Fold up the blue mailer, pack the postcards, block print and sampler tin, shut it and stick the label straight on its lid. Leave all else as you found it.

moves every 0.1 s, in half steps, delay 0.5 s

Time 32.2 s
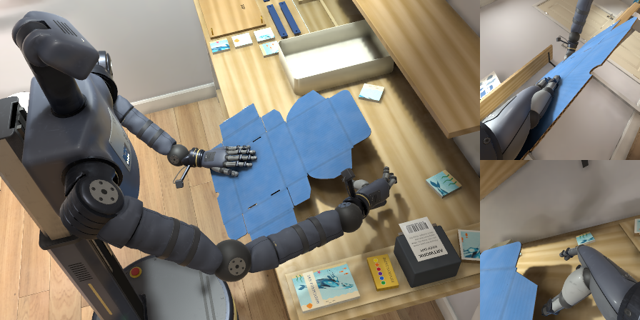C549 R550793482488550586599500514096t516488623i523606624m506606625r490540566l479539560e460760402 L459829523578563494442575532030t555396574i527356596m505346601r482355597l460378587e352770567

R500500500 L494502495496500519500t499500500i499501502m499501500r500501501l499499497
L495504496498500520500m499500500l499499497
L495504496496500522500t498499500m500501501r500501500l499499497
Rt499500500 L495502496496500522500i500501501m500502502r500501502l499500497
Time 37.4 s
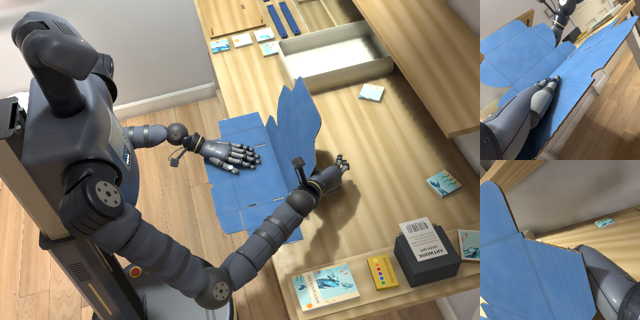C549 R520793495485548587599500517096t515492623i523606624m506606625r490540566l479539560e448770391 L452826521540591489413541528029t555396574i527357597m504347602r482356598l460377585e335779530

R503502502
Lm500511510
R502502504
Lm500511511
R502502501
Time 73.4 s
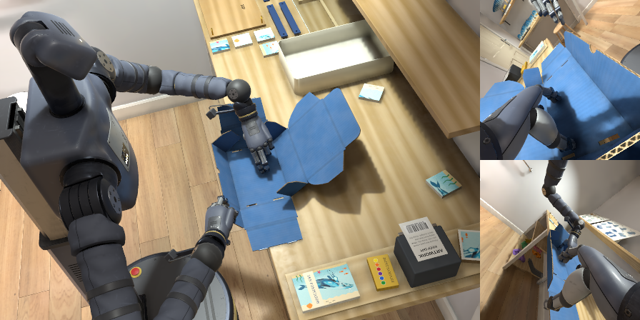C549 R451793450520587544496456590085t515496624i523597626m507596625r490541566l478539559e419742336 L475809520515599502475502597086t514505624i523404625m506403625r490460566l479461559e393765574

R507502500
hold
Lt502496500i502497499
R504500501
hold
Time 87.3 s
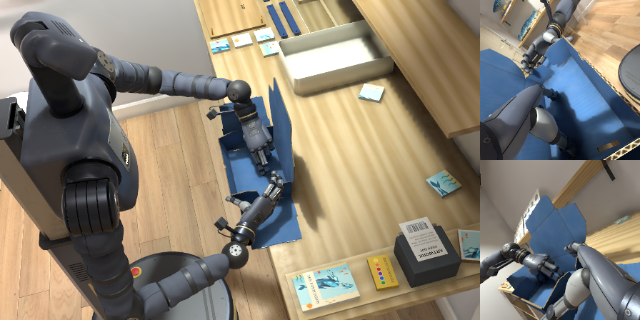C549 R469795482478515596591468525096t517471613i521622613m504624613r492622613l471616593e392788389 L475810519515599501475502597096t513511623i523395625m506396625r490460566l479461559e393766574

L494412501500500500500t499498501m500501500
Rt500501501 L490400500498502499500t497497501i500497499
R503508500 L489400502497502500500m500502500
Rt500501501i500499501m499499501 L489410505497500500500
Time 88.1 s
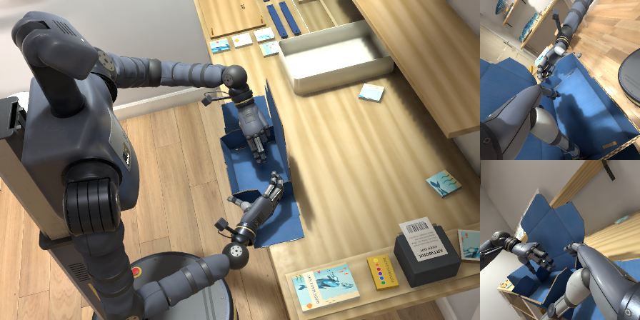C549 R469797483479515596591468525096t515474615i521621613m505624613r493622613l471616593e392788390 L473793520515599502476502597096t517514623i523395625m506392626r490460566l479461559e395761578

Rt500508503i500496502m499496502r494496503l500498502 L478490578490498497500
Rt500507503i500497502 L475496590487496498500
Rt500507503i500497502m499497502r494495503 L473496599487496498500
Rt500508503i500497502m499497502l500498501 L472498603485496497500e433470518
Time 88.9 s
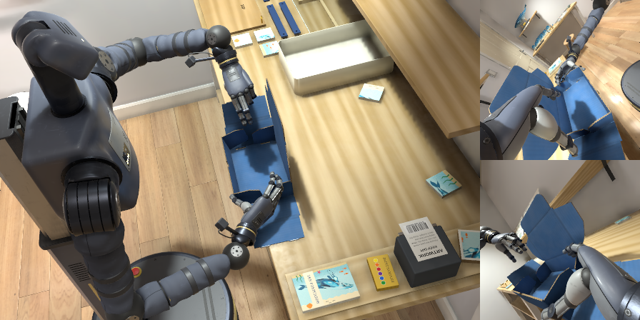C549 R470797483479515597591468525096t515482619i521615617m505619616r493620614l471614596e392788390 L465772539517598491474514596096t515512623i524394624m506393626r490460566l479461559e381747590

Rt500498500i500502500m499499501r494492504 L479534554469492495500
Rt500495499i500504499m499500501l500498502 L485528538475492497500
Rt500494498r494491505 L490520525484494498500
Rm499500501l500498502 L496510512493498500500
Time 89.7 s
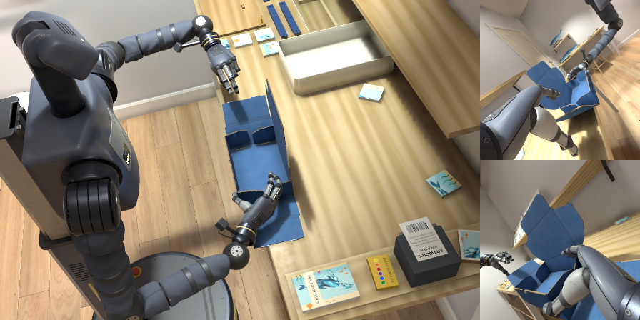C549 R470797483479516597591467525096t515489621i521610620m505614619r493618615l471609599e392789390 L454778570527587458467549581096t515512623i524394624m506393626r490460566l479461559e362749588

Rt500499500
Rt500499500
L499500502
Rr494491504l500499500
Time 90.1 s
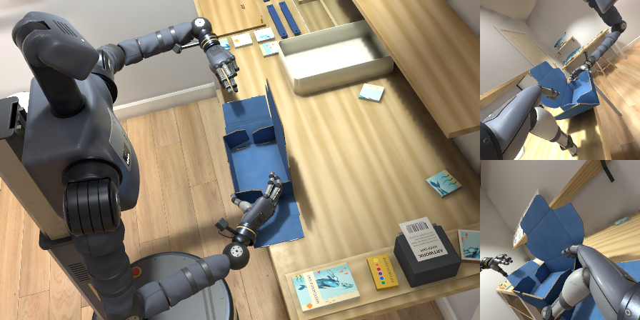C549 R470796483480515597591467524096t515483620i521612620m505614620r493618616l472607600e392789390 L453779572528585456467552579096t515512623i524394624m506393626r490460566l479461559e362751588

L502500501
hold
hold
hold
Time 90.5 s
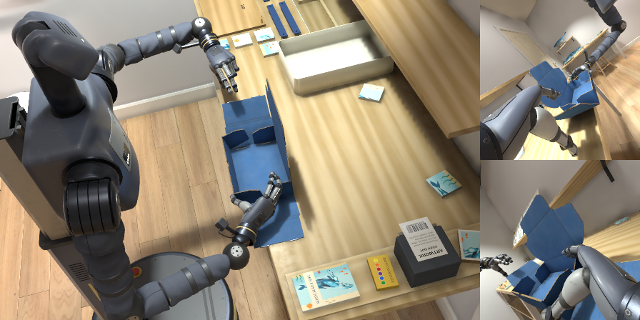C549 R470796483480516597591467524096t515481619i521613620m505614620r493618616l472607600e392789390 L453779572528585456467552579096t515512623i524394624m506393626r490460566l479461559e362751588

Li499500500r500501505l500501501
Li498500500m499500500r499498527l502504513
Li498500500m498500500r497472550l499491538
Li498500500r496444548l493458547
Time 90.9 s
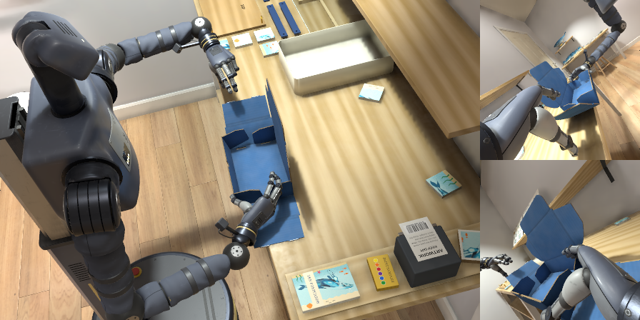C549 R470796483480516597591467524096t515480619i521613620m505614620r493617616l472606601e392789390 L453779572528585456467551579096t515512623i524394624m506393626r490460566l479461559e362750588

Lr497444526l491438528
Lr500462505l495451505
Lr501482498l499474493
Lr501491498l500489495
Rr498493504l500499501 L502504501496500499500t500489501i500508501m500509499r500507499l501514504
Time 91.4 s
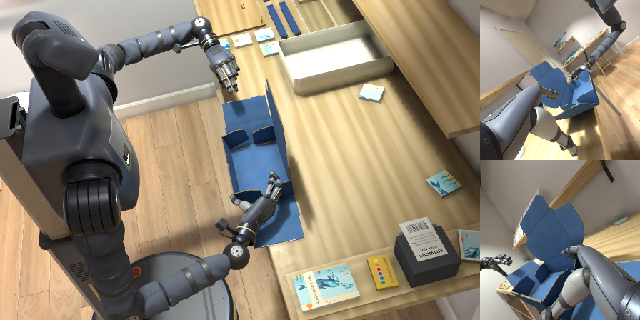C549 R470796483480516597591467524096t515480619i521613620m505614620r493617616l472606601e392789390 L453779572528585456467551579096t515512623i522394624m505393626r488447609l479460589e362750588

Rr497495502l501499501 L503512502490500497500t500484501i500512501m500512499r500511500l501507504
Ri500501500r497497501l500504497 L508524503482500494500t500485501i500513501m500511500r500511500
Rt500499500r497498500 L510536503474500491500t500487500i500511500m500513500r500511500l500505501
Rr496497501 L512544504469500488500t500494500i500511500m500512500r500511500l500510502
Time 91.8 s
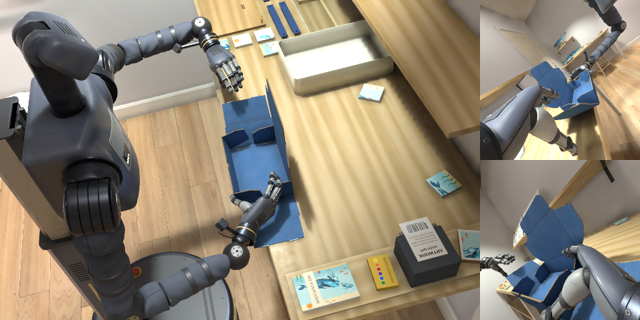C549 R470796483480516597591467524096t515480619i521613620m505614620r493617616l472606601e392789390 L453779572528585456467551579096t515511623i521394624m504393626r487396622l472400604e362750588

Rr495495502l500504497 L515546503468500487500t500498500i500498500m500502500r500505500l500503501
Rr494494503l500504497 L515546503467500488500t500487499i500503500m500501500r500504500l499500499
Rt499501500r493494503 L513546502467500488500t500497500m500504500r500503500l499496498
Rr492493503l499500500 L512544501468500489500i500503499m500505500l499499499
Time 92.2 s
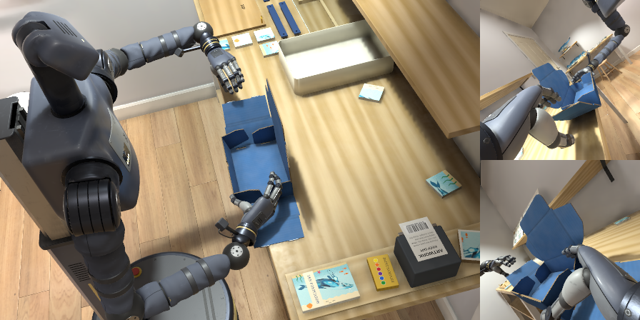C549 R470797483480516597591467525096t515480619i521614620m506615620r494618616l472608600e392789390 L454782572530579447468560573073t515495624i521408626m504406625r487407622l473406608e364754586

Rt500502500r492492504l500499501 L513538499473500490500t500501500m500501500l499499498
Rt500502500r492492504l500499501 L512526494482500494500t500502500i500502500m500501500l500499499
Rr491492504 L508514481490500497500
Rr490491504 L509498474500500500500l500499499
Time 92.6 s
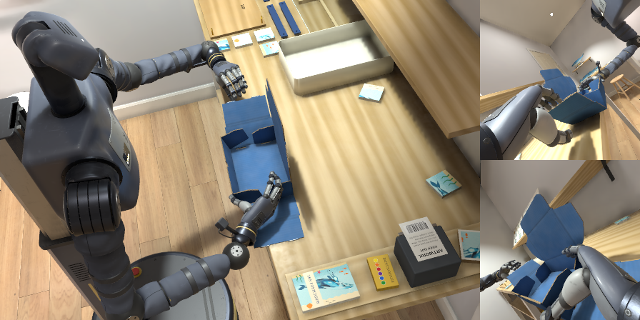C549 R470797483479515597591468525096t515478618i521614620m506615620r494618615l472613596e392789390 L457791572537560430475580555056t515485624i521414626m504413625r487415622l473416611e373764579

Rr490491504 L512484469509502501500e474502501
Rr489490504 L517472463515508503500e474496509
Rr489490505 L523462455519510504500e477492511
Rr489489505 L527458448525510503500
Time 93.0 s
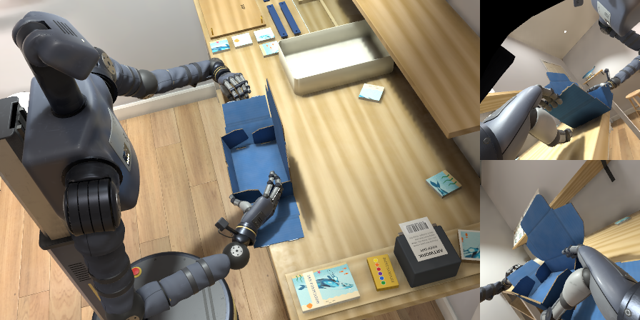C549 R470796483479516597591467525096t515480618i521614620m505615620r493617615l472612597e392789390 L460797571541544420481590540055t515487624i521417625m504417625r487417622l473416610e386768573

R500512500499498509500r488489505 L527464445525512503500
Rt501501501r488489504 L527472445525510503500
L528482441524510500500
Rr488488504 L525494441522508496500
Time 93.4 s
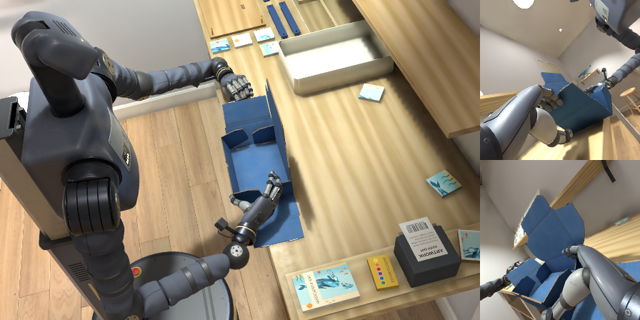C549 R470796483479515597591466525096t515480618i521614620m505615620r491617616l472612597e392789390 L462793563537550422482586547055t515488624i521418625m504418625r487417622l473416609e382769573

L521506446523506492500m500497501
L517510456521504491500m500496501
Rr488487505 L514512463520502492500
Rr488486505 L513516465525500493500m500496500e495496506
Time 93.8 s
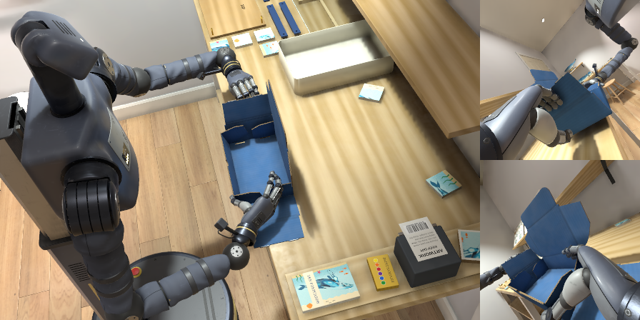C549 R470796482480516597591466524096t515479618i521614620m504615620r489616616l472612597e392788390 L467786552530565431484575564054t515488624i521418625m504420625r487417622l473416609e380767575

L511524464531500495500i501493501m500495501
Rt503504502r488484506 L511528461532498496500i502490501
L509530460534498497500i502488501m501492501
Rr488482506 L508530459534498497500i502485501m501489501
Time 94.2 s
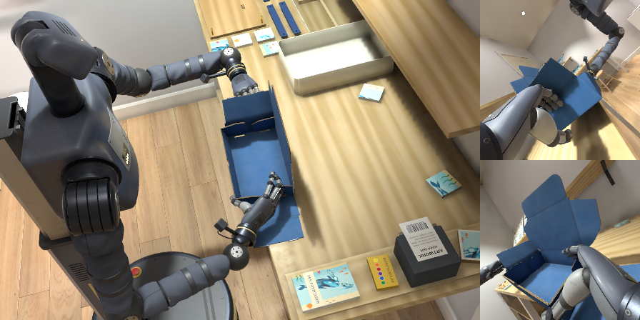C549 R470796482480516597591465524096t514479618i521614620m504615620r488617616l472612597e392788390 L471786543532574440491565575051t515488624i520423625m504420625r487417622l473416609e382767575

L504532456536498499500i502483501m502486501
Rt504506503r488479507 L502532457534496500500i503480501m502484501
Rr488476508 L500532458534496500500i503478501m502481501
Rt504507503r488473510l500496503 L502530462533496499500i503478500m502479501
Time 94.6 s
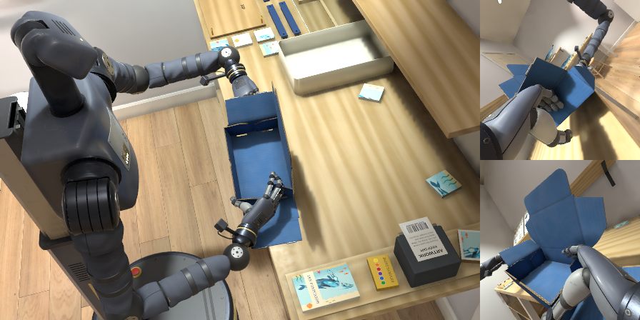C549 R471795481481517597590464524096t513478617i521614620m504615620r488619615l472612597e392788389 L473788540538581456492551586047t515488624i520428624m503425625r487417622l473416609e380766577

Rr488471510l500495504 L502528462526498501500i503478500m502477501r500494499
Rt503508503r489470510l501494505 L501524461519502504500i503477499m502475501r500493499
R488520531r489467511 L500518463514504505500m503475500r500492499
Rt501505502i500497501r492480508 Li502479498m503476499r499492499
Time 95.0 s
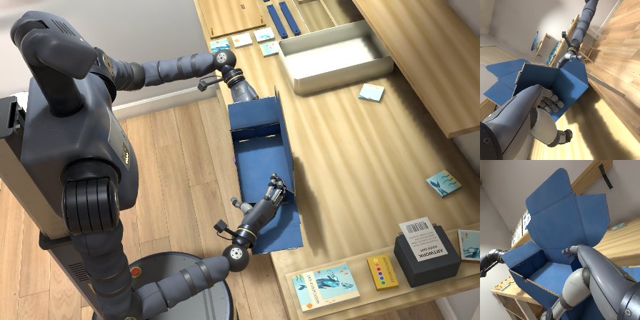C549 R471795480483517597591464522096t515478618i521614620m504615620r488623612l471616594e391788389 L474791538542587476488531594046t515488624i521426625m504428624r488421622l473416609e378764578

Rt498507503i500494502m500498500r497490505l501491507 Lm504475499r499492499
Rt498512505i500492503m500497501r499492504 Li502480497m504475499r499492499
Rt498511504r497493503 L496514465505506504500
Rt499506502i500499500m499500500r495494503 L488510465499508504500m505475498r500493499
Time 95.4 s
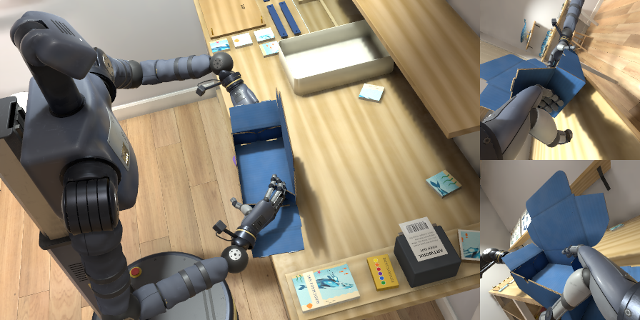C549 R471795479484518597591464521096t517477617i521614620m504615620r488623613l471615594e390788388 L475793538545589489485520597051t515488624i521420626m503424625r488421622l473416609e376763580

Rr494494503 L483506468489510505500m506475498
Rr493495503 L483500473478512506500i503480498r500496500
Ri500501500r493496503 L484496478472514505500i504480498m506475499
Rr492496503 L484494481472512505500m505475499r500501500
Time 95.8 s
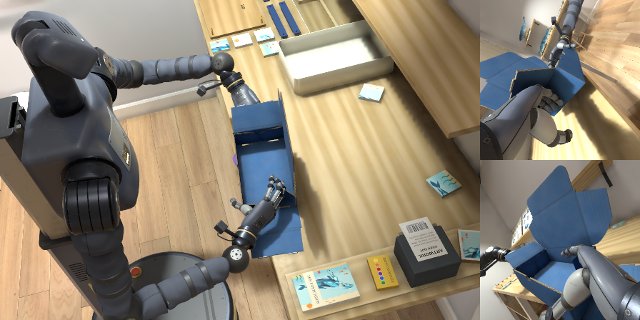C549 R471796479481518597591466524096t516479618i521607622m505613621r493625611l472606601e391788388 L476793538544589490483519597053t515488624i520419626m503421625r487418621l473416609e377763580

Rr492496503 Li504480498r500504501
Rr492495503 L496510478509506501500m504481498r500505501
Rr492496503 L501518474527504500500m503485498
Rt500500501i500501500r492497502 L506526467534504500500i504484499m503487499
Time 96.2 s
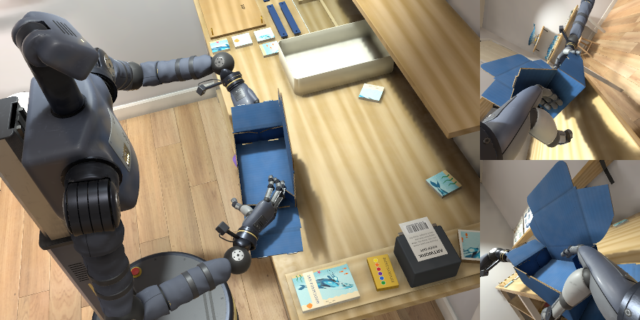C549 R470796479479517596591466526096t515483619i521607622m506613621r495628607l472606601e392788387 L474792537542588477485532594054t515488624i520419625m504419625r487413621l473416609e376764579

Rr492497502 L504528464534504500500i504486499m503489499
Rt500501501r492497503 L501524464529504501500i504486499m503488499
Rt499502500m500501500 L496518468519504501500i504486499m503486499
Rt499502500i500501499r492496504 L494512471512504501500m503486499
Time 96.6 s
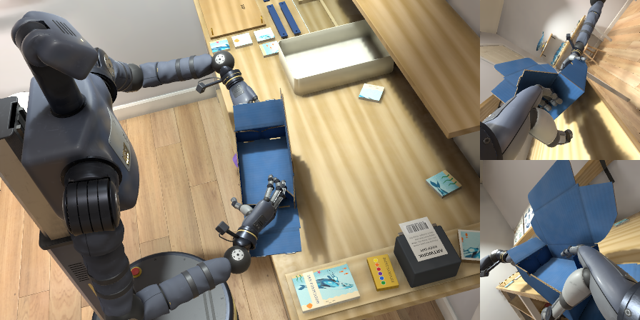C549 R470797480479517596591466526096t515483619i521608622m505613621r496631604l472606601e392788388 L473791538542586472486537592061t515488624i521415625m505411626r487417622l473416609e375765578

Li504487499
Rt498503501 Li504488499m502487499
Rt498506502i500498501m499499500r493495505 Lm502488499
R496510526t497505502i500499501m499500500r497494505l500501499 L486518475508506503500i504489499
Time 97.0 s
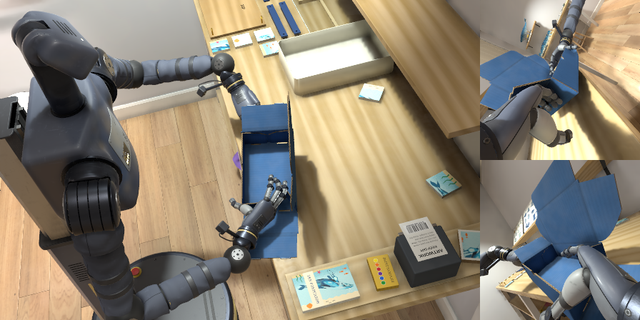C549 R470797480479517596591467526096t516478618i521609622m504613621r495635600l472606601e392788387 L475793537544589489484520597057t515488624i521415625m504416626r487418622l473416609e377763580

R496512529t497502501i500503499m500502499r493490509l500505497 L474524484503504502500m502488499
R497512532t496498500i500508496m500504498r495490510l500507495 L461530492500504503500i505490499m502488499
R495510534t496498499i500508495m500505497r494490510l500508493 L455528497499502502500m502488499
R494510535r494491508 L453530501497502500500i504491499
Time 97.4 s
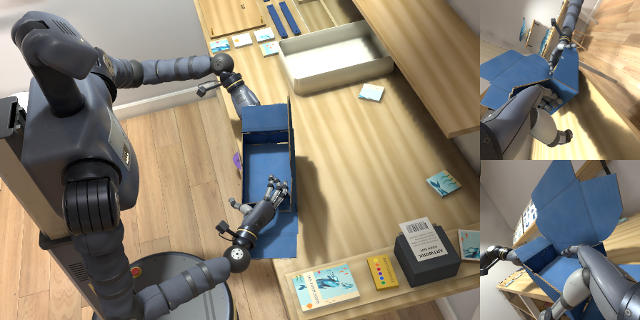C549 R470796480479517596591468526096t518478617i521610621m505614621r495636600l472606601e392788387 L475793537544589489484520597057t515488624i521416626m504416626r487418622l473416609e377762580

R497510535t497500499r493489509l500503497 L450532501496502499500m503488499
R498512533t495500499m498502499r493487509 L448530500496502499500i503492499
R498514530t496500499r493487508l500505496 L452528498496502499500i502493499
Rt496501500m498501500r492489506l500506495 L465522504494504501500i501494500
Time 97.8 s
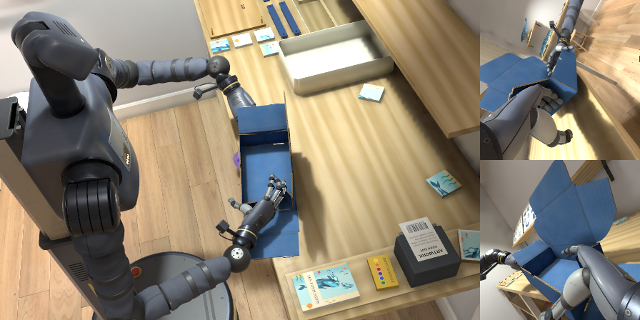C549 R470796480478517596591468527096t517476617i521614619m505615620r496631605l472611598e393788387 L471797539544589487483522596057t515488624i521415626m504417626r487418622l473416609e372762580

Rt496501500r491492503l500506495 L484510518494508501500i500496500
Rr491495502l499505495 L496502539496512502500i500498500m502487500r500499499
R499514514r490497501l499504496 L498498560495514504500i498504500m501490500
Rr490499500l500501499 L494496577493508507500i498507500m500496500
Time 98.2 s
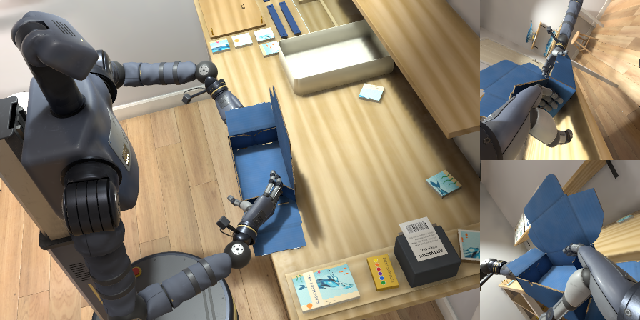C549 R470796483476517596591469528096t516475616i521617617m506618618r494620614l473610598e394788388 L461802542546587484481528594057t515488624i523414625m504419625r487418622l473416609e361761580

Rr489500500l500499501 L487492589491500513500i498507500m500501501e515474523
Rr490501500 L484490587491496516500m499504501e512472524
Rt501500501r492502499 L489490571491494513500m498509500e510480517
Rr493503499 L491486550492494511500m498509500
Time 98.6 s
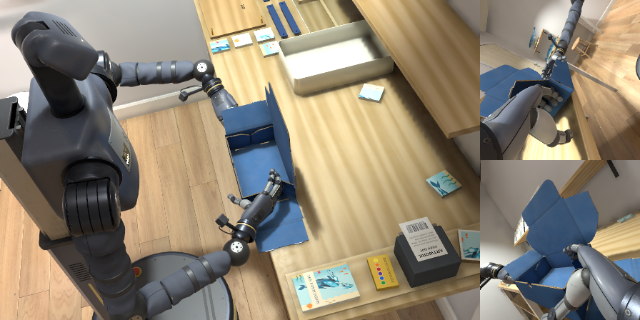C549 R469797486477517596591468527096t514476615i521617617m504619618r491613617l472616593e393789390 L457803548544587477486532594064t515488624i524411625m506409625r487418621l473416609e358761579

Rt502500501r493503498 L494476535492494511500
Rr494503499l500501499 L496460522490494510500
Rr494502499 L498446513487492511500
Rt500501500r495502499 L498438506486492509500
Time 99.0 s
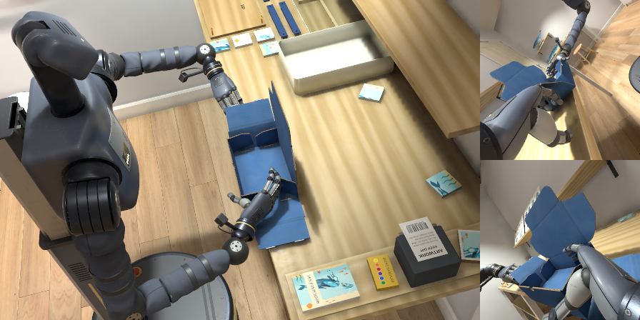C549 R469797487478515596591468526096t512476615i521617617m504618618r486614617l472615594e393789391 L454801566537588470483538591059t515488624i521418625m506410626r487417621l473416609e361756584

L502438497486492509500
L507446487487490508500e493480510
Rt501500499r496501499 L507456480488492506500
L504472484492494504500
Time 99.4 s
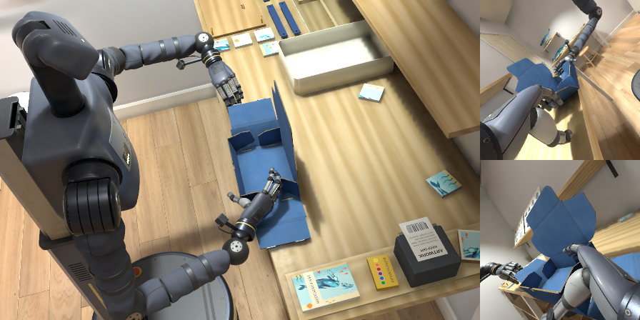C549 R469797487478515596591468526096t514476617i521617617m504618618r485618615l472615594e392789392 L452794572531588465476543587055t515488624i521418625m504418626r487417621l473416609e362752586

Rr497501499 L503488492
hold
Rt501499500
Rt502499500r497501500
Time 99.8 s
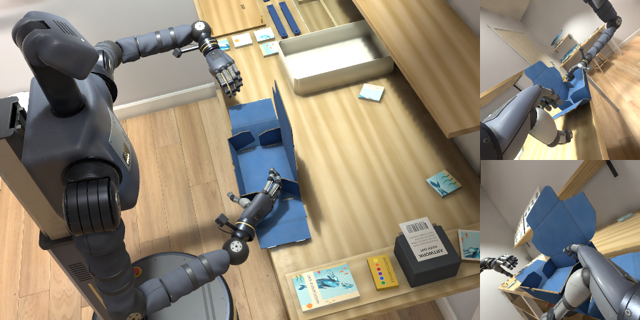C549 R469797487478515596591468526096t514476616i521617617m504618618r485619615l472615594e392789392 L453782571528586459467549580055t515488624i521418625m504418626r487417621l473416609e360748589

Rt501499500 L506498495503502500500
Rr497500500 L515492486509504501500
Rt499500500 L530482475518508503500
Rr498500500 L544472463526510504500
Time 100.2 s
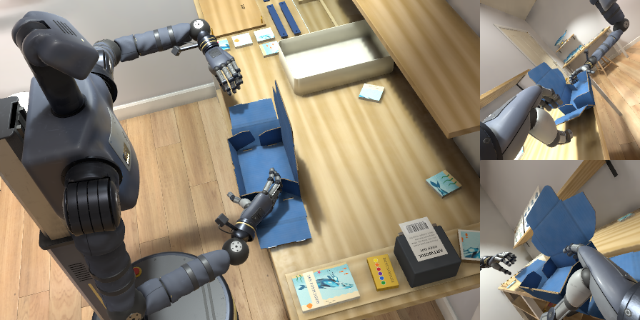C549 R469797486478515596591469526096t516476615i521617617m504618618r486619614l472615594e392789392 L453779569528586457465551578055t515488624i521418625m504418626r487417621l473416609e359747589

Rt499501500 L551468453531512505500
Rt499501501r498500501 L552470444533514506500
Rr498499501 L551476429530510507500
Rt499500501 L547488411524506508500
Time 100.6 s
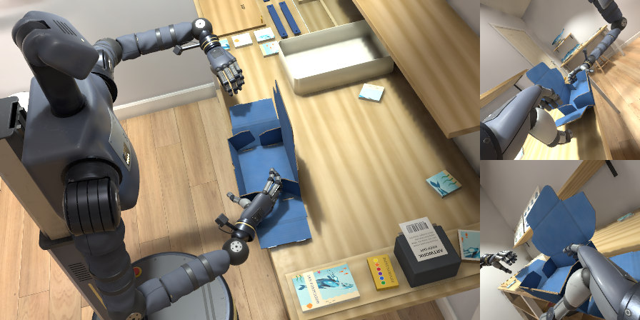C549 R469797486478515596591469526096t517475616i521617617m504618618r487620614l472615594e392789392 L455778567527588460466547582055t515488624i521418625m504418626r487417621l473416609e361746590

L541496399518504506500
Rr497499500 L536500395515504506500
L532504397513504507500
Rt500500499 L531504402513504507500
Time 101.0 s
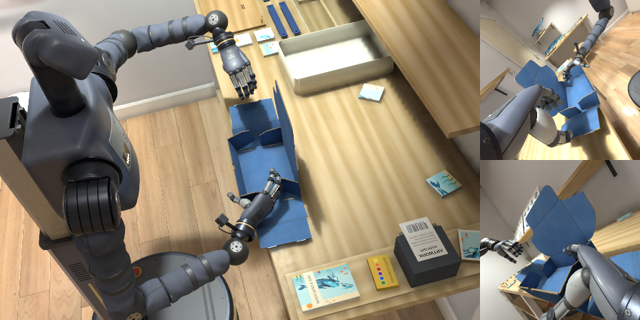C549 R469797486478515596592469526096t515476616i521617617m504618618r487620614l472615594e392789392 L466772557519596480473525593055t515488624i521418625m504418626r487417621l473416609e374742593

Rt499500499 L529514412511502505500
Rt500500499 L524530429509502504500
L517552453
L509568477502500501500
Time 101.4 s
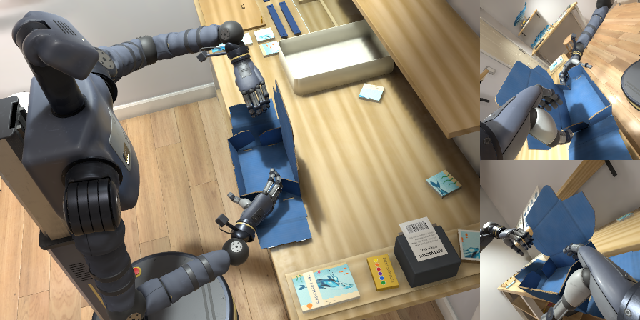C549 R469797486478515596592469526096t514476617i521617617m504618618r488619614l472615594e392789392 L474771536513599493475510596055t515488624i521418625m504418626r487417621l473416609e392747588

Rt501500500 L503586492
L501600498
L500600500
L500588500
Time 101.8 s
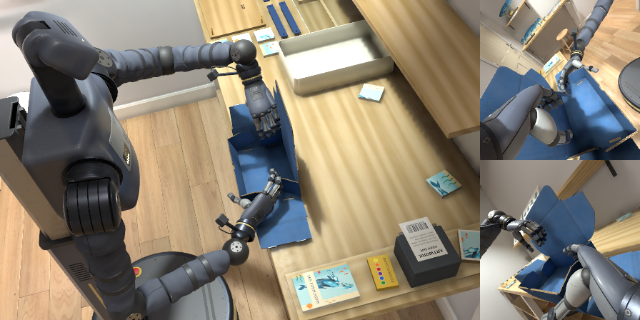C549 R469797486478515596592469526096t514476616i521617617m504618618r488619614l472615594e392789392 L480776518509600501477501597055t515488624i521418625m504418626r487417621l473416609e407752580

Rt501501501 L500566500
L500544500
R502496494t500501501 L500530500
R504482484 L500524500
